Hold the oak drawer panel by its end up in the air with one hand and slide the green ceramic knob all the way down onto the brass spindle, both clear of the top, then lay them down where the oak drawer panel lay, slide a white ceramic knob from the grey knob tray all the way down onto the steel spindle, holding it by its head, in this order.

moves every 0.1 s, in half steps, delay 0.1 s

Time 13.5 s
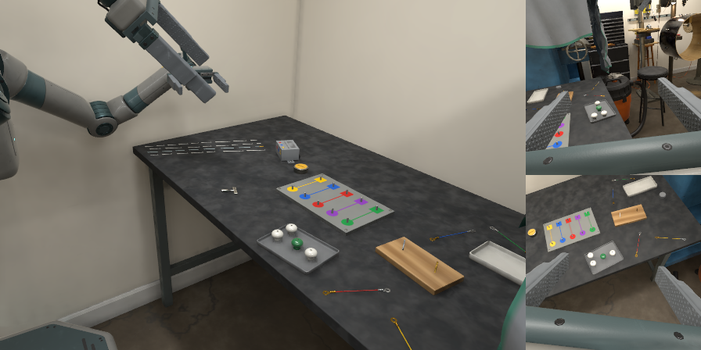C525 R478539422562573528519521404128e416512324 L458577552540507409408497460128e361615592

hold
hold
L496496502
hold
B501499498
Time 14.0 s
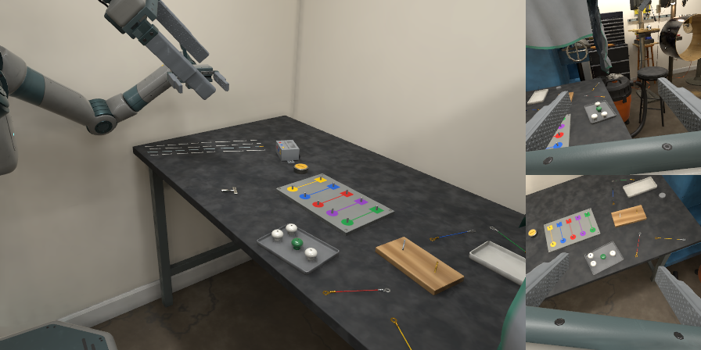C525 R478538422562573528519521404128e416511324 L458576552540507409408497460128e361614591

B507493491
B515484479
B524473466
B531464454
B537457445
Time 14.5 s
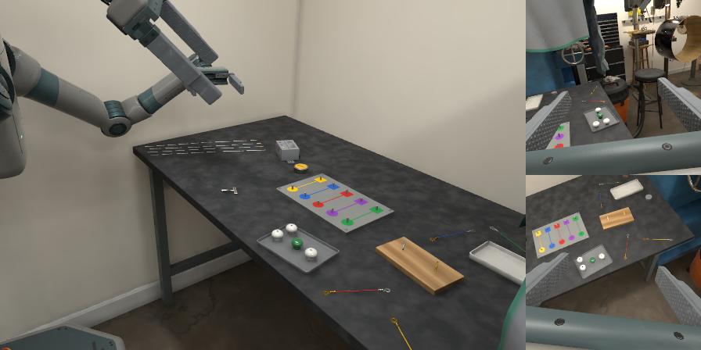C525 R484537410564573523512521403128e416511317 L473576541533507406406497466128e375614587

B541452439
B543450436
B543450435
B542452438
B538455443
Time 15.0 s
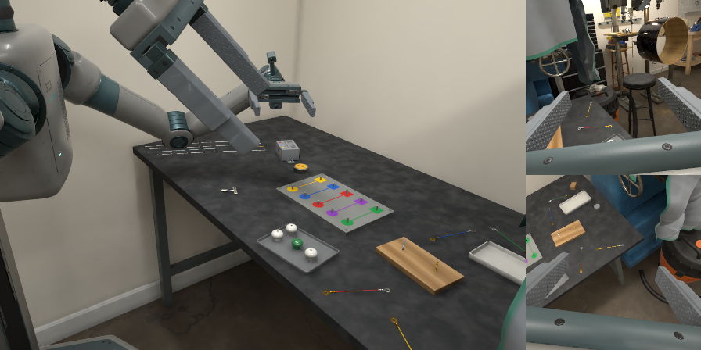C525 R501538364567573509490521403128e414511291 L519577494512507401401497488128e432614563

B533461451
B526470460
B519480473
B510490486
hold
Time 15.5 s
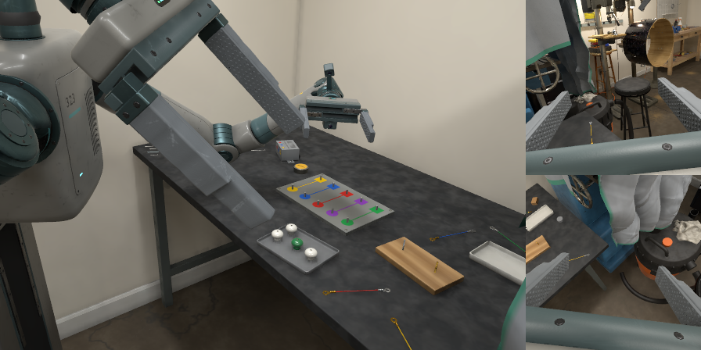C525 R506538333568573500476522405128e408511271 L543576459497507400400497503128e470614537

hold
hold
hold
hold
hold
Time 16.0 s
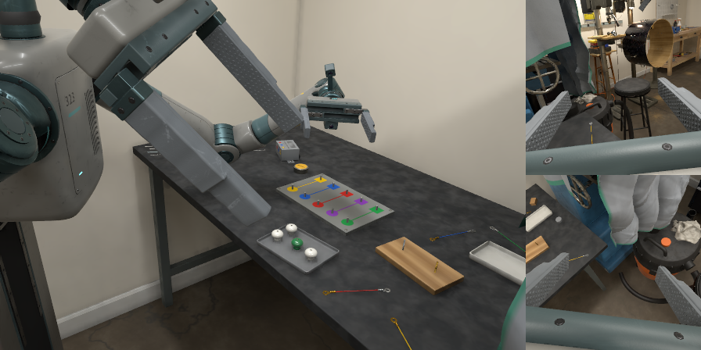C525 R505538333568573499476521405128e408511271 L543576459497507400400497503128e471614536

hold
hold
hold
hold
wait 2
R498500500
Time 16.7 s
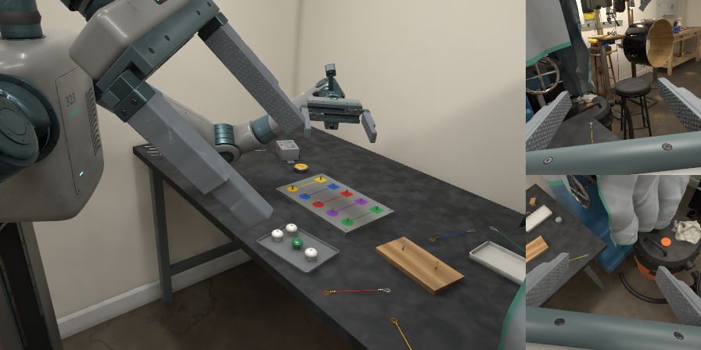C525 R506538333568573499476521405128e408511271 L543576459497507400400497503128e472614536

R502506498
R506512497502500500500
R511518493504500500500
R513524491
R517532491506500503500
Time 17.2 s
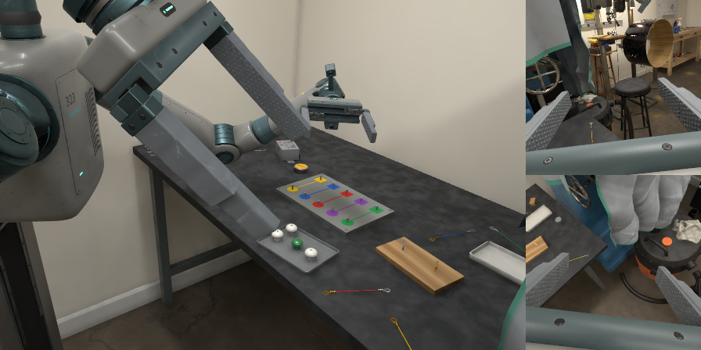C525 R507541332568574500476523406128e409514269 L543576459497507400400497503128e472614536

R521538492506498503500
R525544494506498503500
R529552494506498503500
R530560499506498503500e545570488
R534566505506496505500e551580486
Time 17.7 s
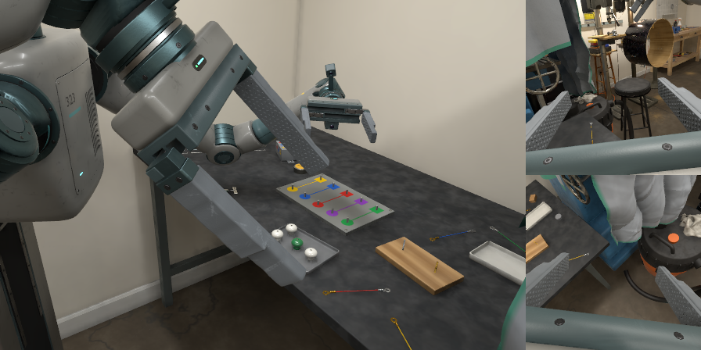C525 R513550330566575505477526406128e415525266 L543576459497507400400497503128e472614536

R535572511506494505500e559584493
R538578519506494505500e562588497
R540582530506492505500e566596502
R541588540506490505500e574600508 Le500500498
R542590550504488504500e579604515
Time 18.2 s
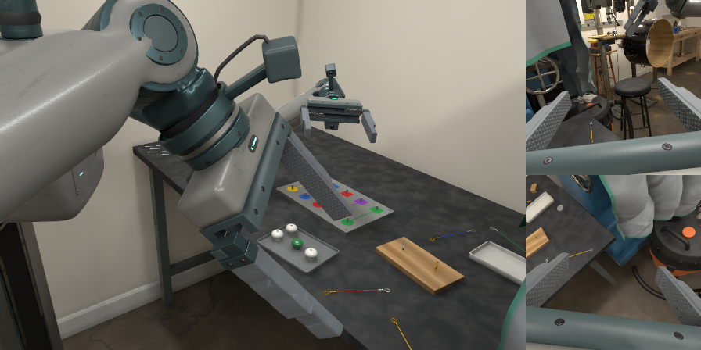C525 R522567334563577512480530407128e427543265 L543576459497507400400497503128e471614536

R541590564504486504500e584604523
R539590578502484504500e593604534
R538588592502482504500e597600542
R535586603500480502500e598596553
R532582613498478502500e599592561
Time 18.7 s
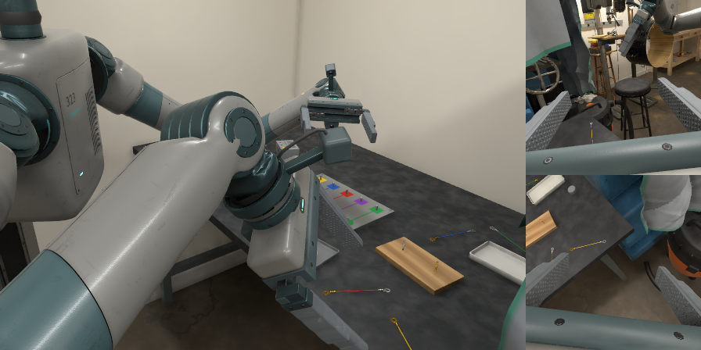C525 R531587349558579520490532406128e445564270 L543576459497507400400497503128e471614536

R528578623498476500500e598586571
R521572632496476500500e600580577
R514566638494474497500e597572585
R508556643494472495500e595564590
R501550649495472494500e590558596
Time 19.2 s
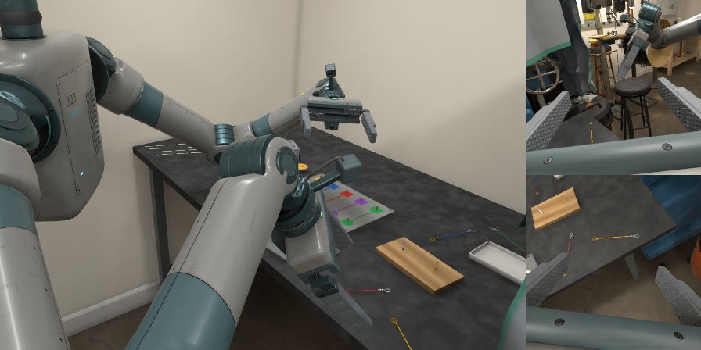C525 R537604376554580528507529405128e467582284 L543576459497507400400497503128e471614536

R495544650493472491500e586550598
R489536650493472491500e581542603
R481530647493470489500e573538605
R476524642493470489500e569530604
R470518636491472487500e565522604
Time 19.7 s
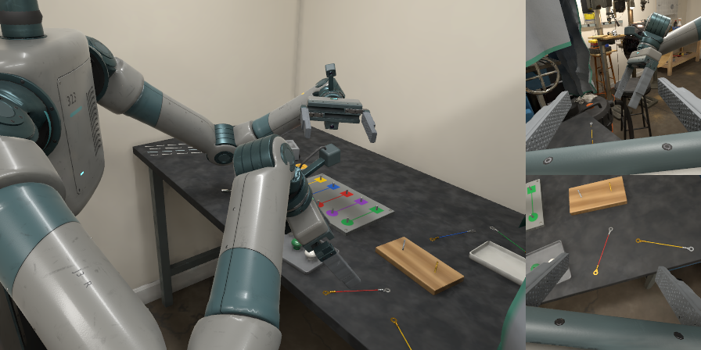C525 R536613408551578535529522407128e485593306 L543576459497507400400497503128e471614536

R467514630491472487500e558516601
R465510623493474485500e550512599
R462508615493474485500e542510592
R461504605493476485500e539504588
R460502595493478485500e533500581
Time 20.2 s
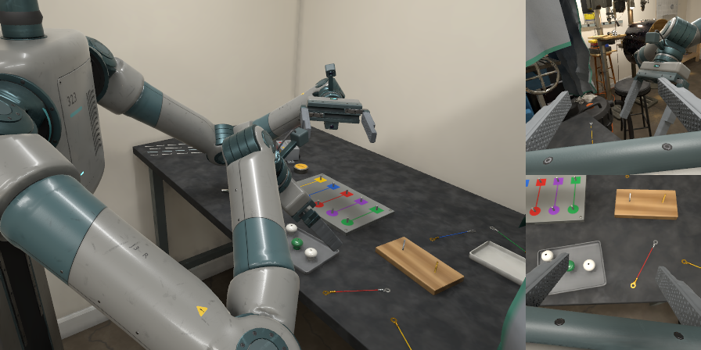C525 R530616435552575540549512414128e498596328 L543576459497507400400497503128e471614536

R463500585495480488500e528498573
R463498575495482488500e525498564
R466498563497484490500e519498556
R469496554497486490500e516498548
R474498544499488492500e509498541
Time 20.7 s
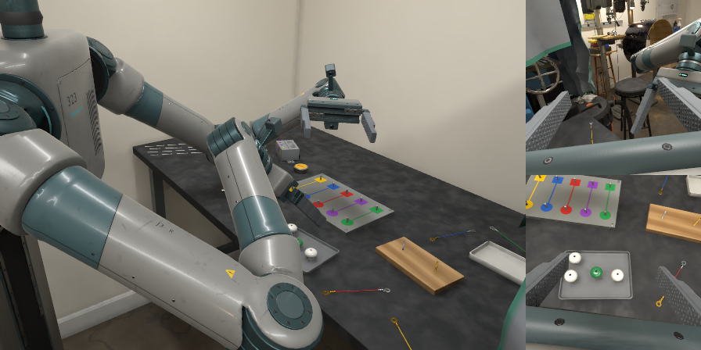C525 R523616453553572544561504421128e505596344 L543576459497507400400497503128e471614536

R479496534499490494500e507496531
R484496523498494496500e506496521
R489498513
R494498505500498498500
hold
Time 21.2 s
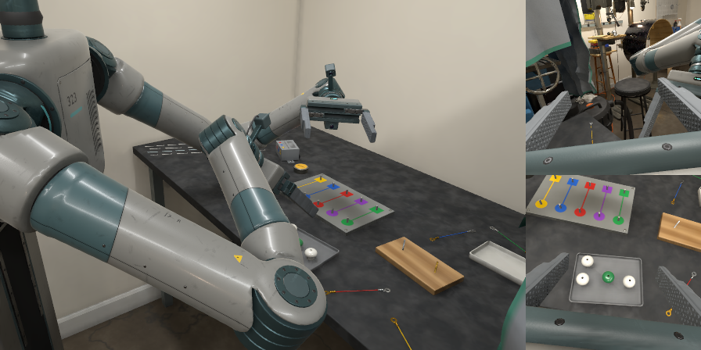C525 R519616459553571546566500425128e507595351 L543576460497507400400497503128e471614536

hold
R498498498
hold
hold
R498496498
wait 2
R498498498
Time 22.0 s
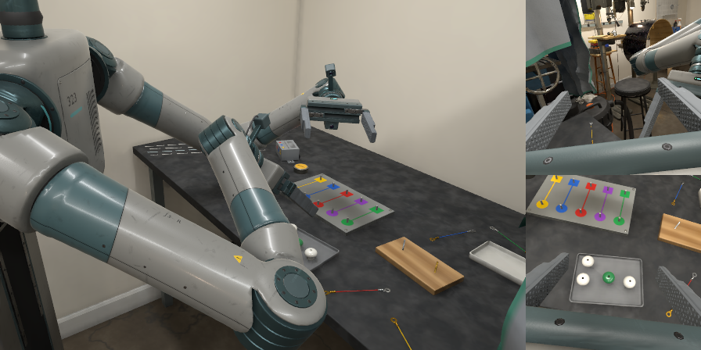C525 R519616459553571547566500425128e507595351 L543576459497507400400497503128e471614536

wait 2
R498512500500500500485 L508512501504496500500
R500528502500500500460 L520530504510492501500
R502552502500500502460 L538556507518486504500
R504568504500500502460 L549576512524480506500
R506578505498502502463 L561592515528476506500
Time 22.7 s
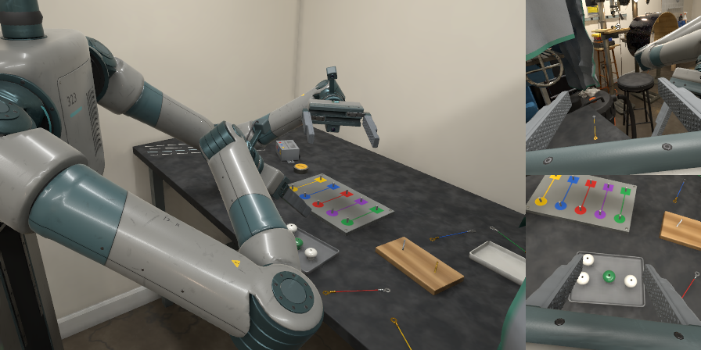C525 R519620459553571547566500425088e505598350 L546581460501512401400496499128e471614537

R506576505498500500470e477536490 L567602516532474507500
R504562504e481528492 L571606518532472507500
R502544502500500500500e487520491 L571606520534470507497
R500524500 L571606520534470507500
L571606520534472505500
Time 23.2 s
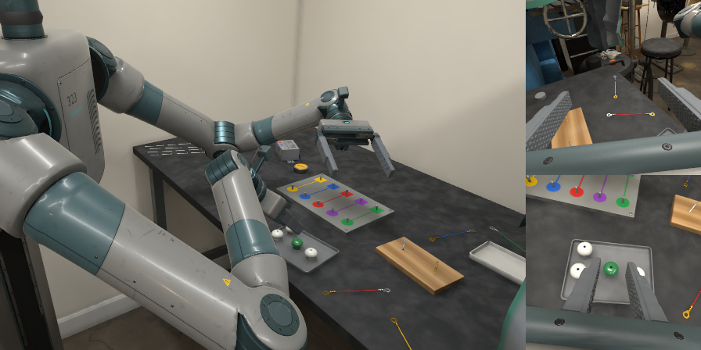C525 R521635460552572546566500425038e500606349 L560603464518533407402493479125e470612539

L570606522534472507500
L568604522534472507500
L564598522532472507500
L559586519530476505500e518496473
L545568516524480504500
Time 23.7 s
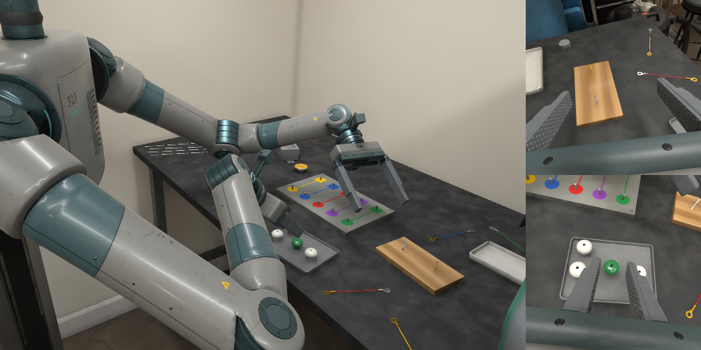C525 R521637460552572546566500425038e500606349 L576626468533555423409496458125e473611538

R498498500 L531548511518486502500
L516526505
L506510503504496500500
hold
hold
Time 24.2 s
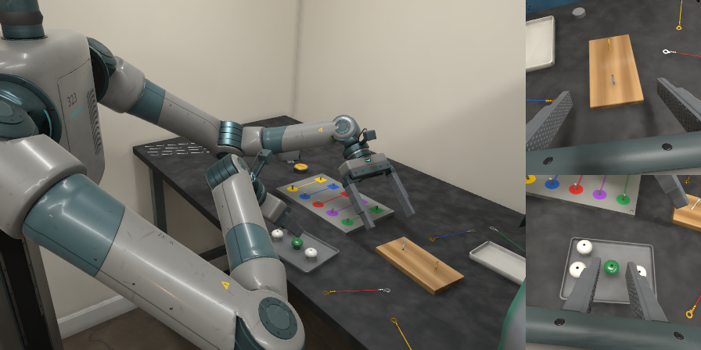C525 R521637461552572546566500425038e500606349 L583636471539564434414500450125e475610535

L498498498
hold
hold
L496496498
hold
L496496498
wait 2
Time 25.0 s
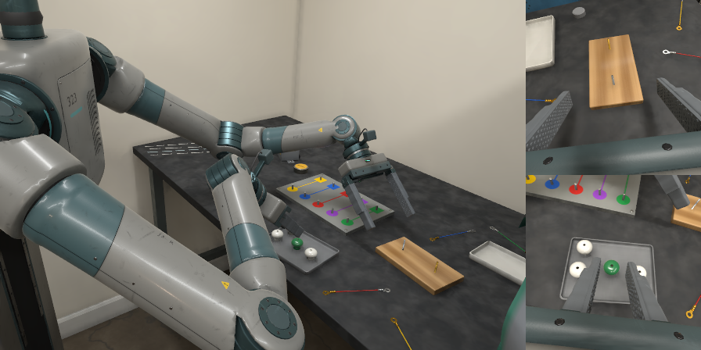C525 R521637461552572546566500425038e500606349 L583636470539564434414500449125e475610535

R506514505 L503508490
R513532511 L508520483
R519550518 L515536471
R520558520 L519548466
R517554515 L519550466
R511542511 L514546473
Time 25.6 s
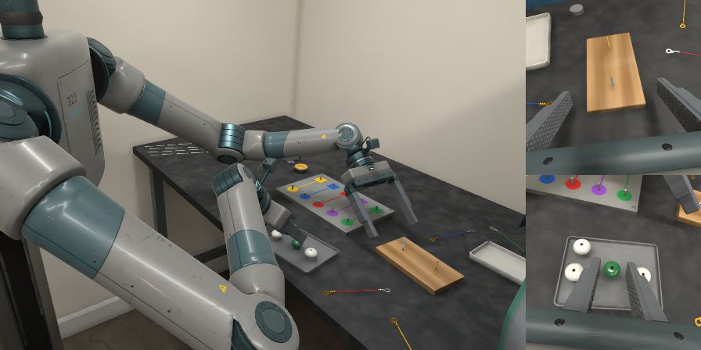C525 R524644463552572546566500425038e498609350 L585642467539564434414500450125e477611531

R503524506 L510538481502498498500
L505530488
L501518492
hold
L498500498500500500500
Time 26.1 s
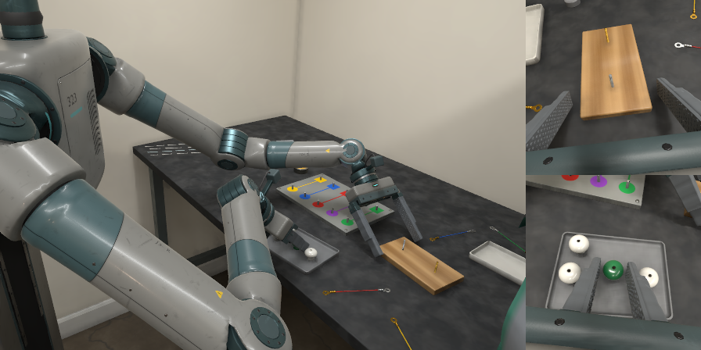C525 R525650465552572546566500425038e496612350 L588650462539564434414500449125e478613525

R498498498500500498462 L498498500
Re504492496
hold
hold
hold
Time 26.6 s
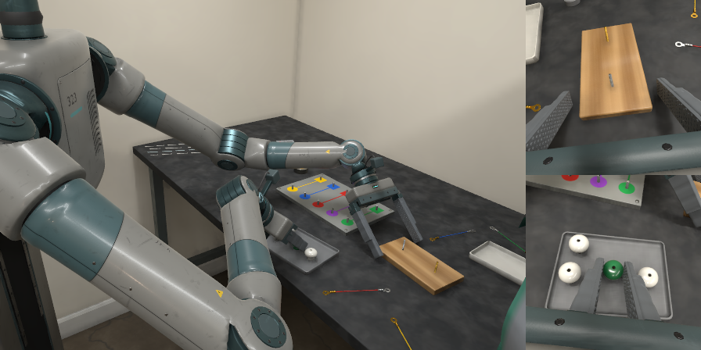C525 R525650465553571546566500425029e497612350 L588650462539564434414500449125e478613525

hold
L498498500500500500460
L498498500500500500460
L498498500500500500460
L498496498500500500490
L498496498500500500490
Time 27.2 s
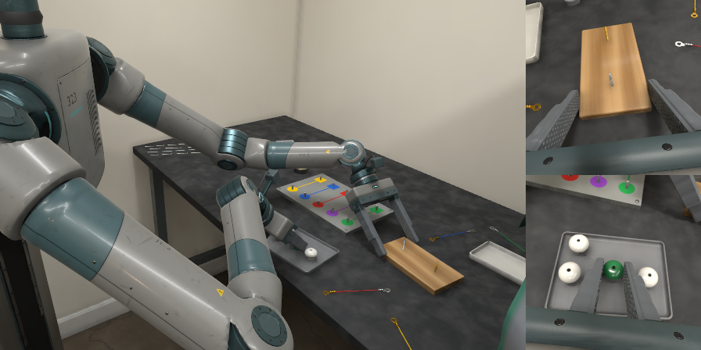C525 R525650465553571546566500425029e497611350 L588651462539564434414500449099e478613525

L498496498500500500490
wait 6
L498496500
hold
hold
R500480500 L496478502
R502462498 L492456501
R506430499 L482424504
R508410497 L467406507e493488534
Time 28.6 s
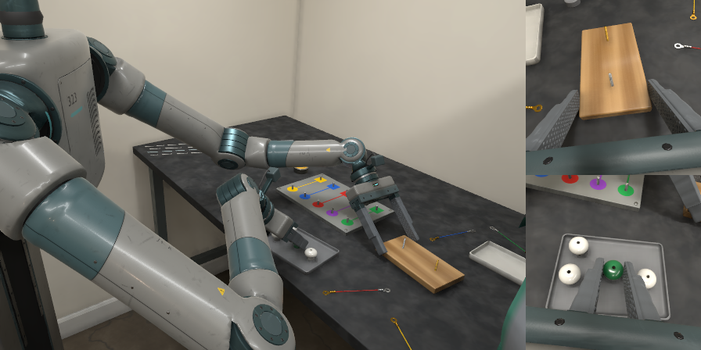C525 R526647465553571546566500425029e498610350 L587648463539565435414500449099e478612526

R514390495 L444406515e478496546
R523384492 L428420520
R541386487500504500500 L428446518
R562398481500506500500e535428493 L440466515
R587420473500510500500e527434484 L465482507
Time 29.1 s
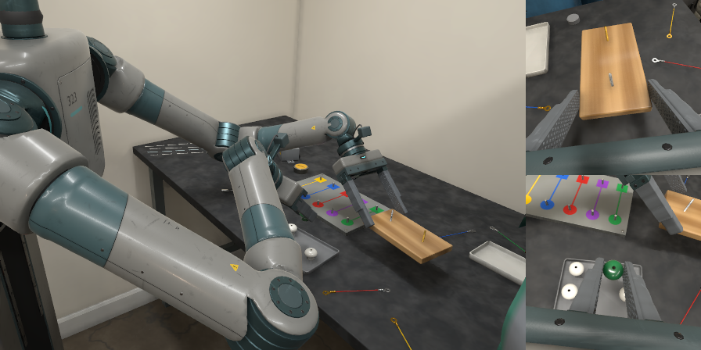C525 R530626463553571546565500424029e505598351 L576631466540565435414501448099e473612537

R603440467500512500500e520444478
R614456464500514500500e514456477
R618462462502514500500
R618466464502514498500
R618466464500514498500
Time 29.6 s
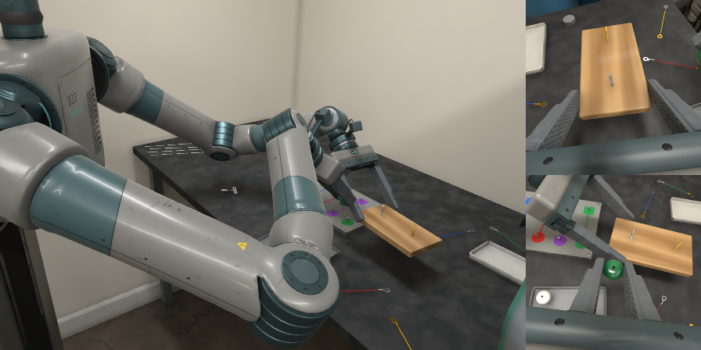C525 R552613457556572541559500419029e510586348 L572629467539565434414500449099e470612540

R618468464500514498500
R618470464500514498500
R609476465500512498500
R595488468500510498500
R572502476500508498500
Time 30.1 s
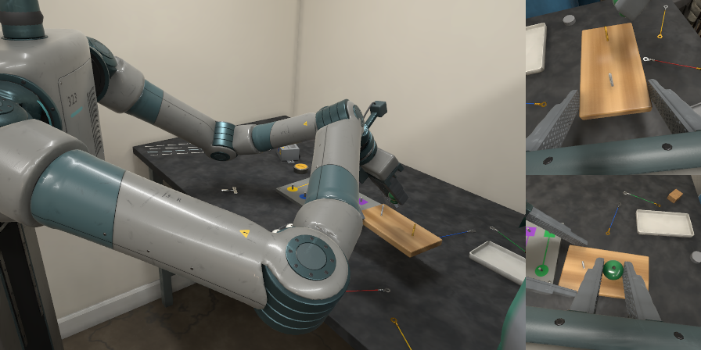C525 R578607449560572535550500414029e512580347 L572629467539565434414500449099e470612540

R548514484
R523514492
hold
hold
hold
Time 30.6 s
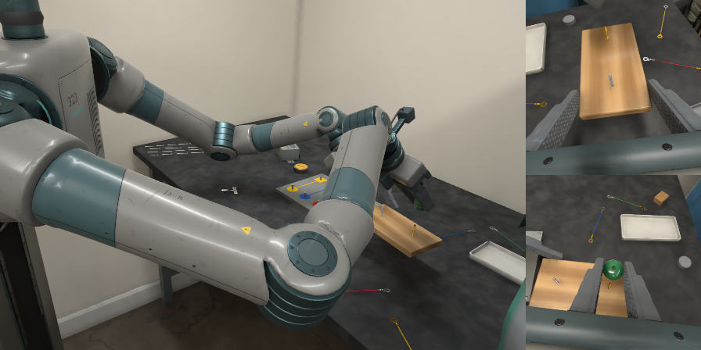C525 R588609446562572533547500412029e512580348 L572629467539565434414500449099e470612540

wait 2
R494508497
R492520497
R490534495e494514495
R492538495
R494536495
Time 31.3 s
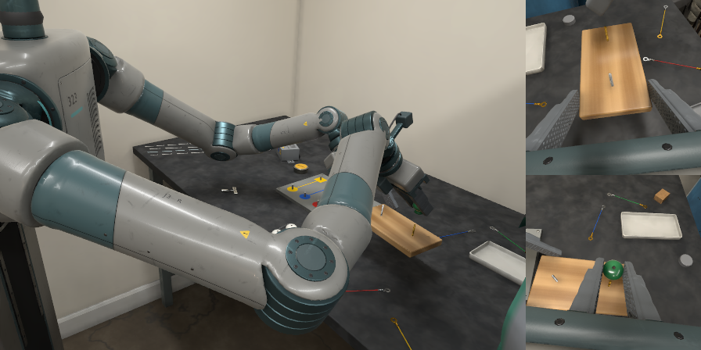C525 R588612446562571533547500412029e511581348 L572629467539565434414500449099e470612540

R494530497
R498518500
R498510500
hold
R496502500
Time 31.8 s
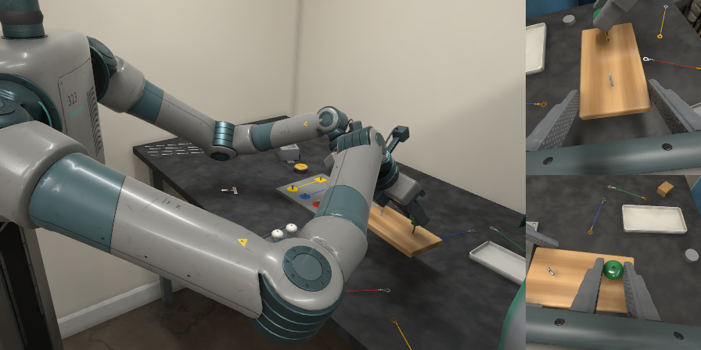C525 R587618445562571533547500412029e510584347 L572629467539565434414500449099e470612540

hold
R496500498
hold
R498500498
hold
R500500500
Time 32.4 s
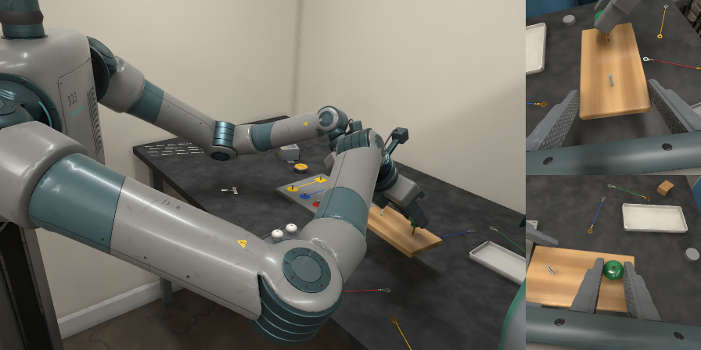C525 R587619445562571533547500412029e510585347 L572629467539565434414500449099e470612540

R498500500
R498502500
hold
hold
hold
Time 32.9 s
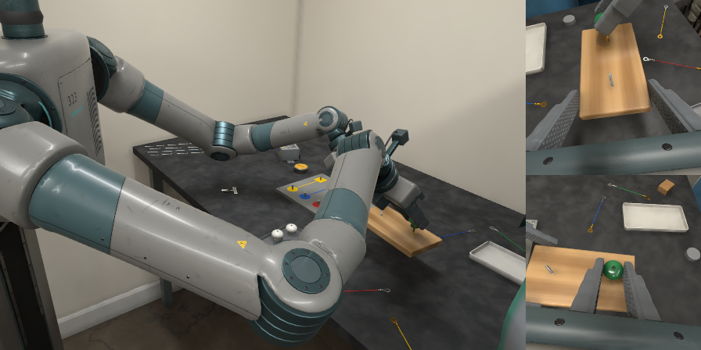C525 R587619445562571533547500412029e510585347 L572629467539565435414500449099e470612540

R498508500
R498520500
R496528500
R498528498
R498522498
R498518498
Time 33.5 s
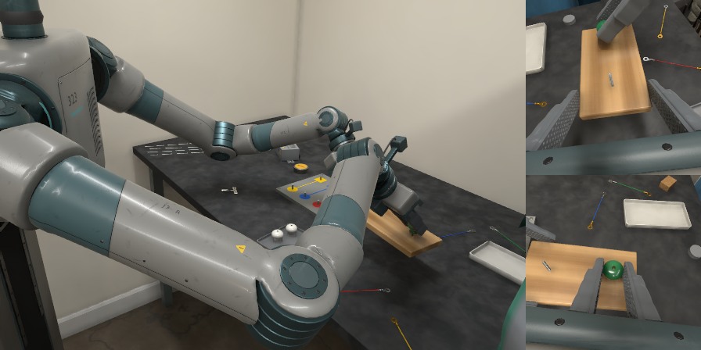C525 R587624445562571533547500412029e509587347 L572629467539565435414500449099e470612540

hold
R498502500500500500514
hold
R498498500
hold
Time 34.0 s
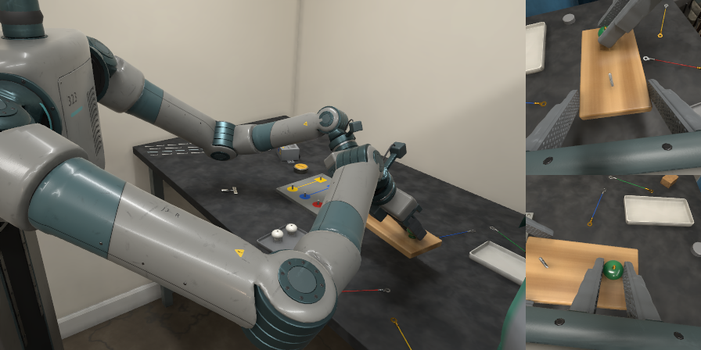C525 R587626445562572533547500412029e508589347 L572630467539565435414500449099e470612540

hold
hold
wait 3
R492478497
R486458495
R471430491
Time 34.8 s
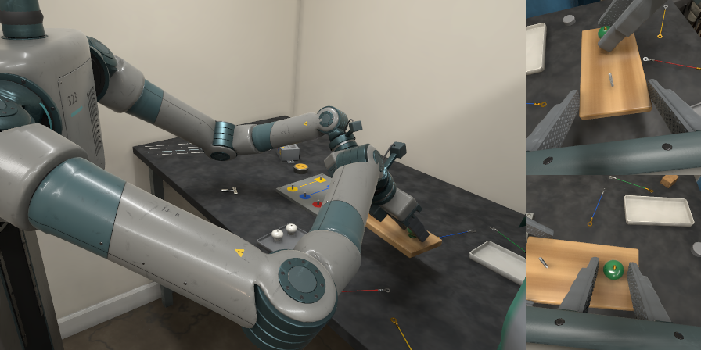C525 R587626445562572533547500412043e509589347 L572629467539565434414500449099e470612540

R453422490 L500496498
R422442497500504500500 L512498495
R397480505500506500500 L531502489498500498500
R378518514500508502500e492526503 L556510483
R372536517500508502500e489538513 L572522478
